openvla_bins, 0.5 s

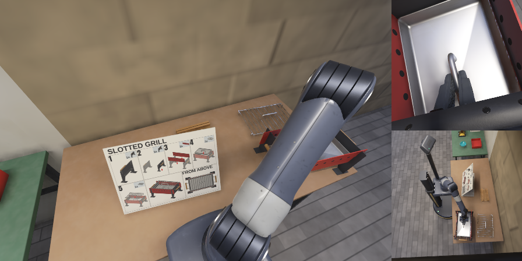R 526 61 811, 48 49 73, 24 73 -64, 9. Base. Camera 785, 0 -66 -75

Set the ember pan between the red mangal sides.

128 135 136 128 128 128 1 128 128 128
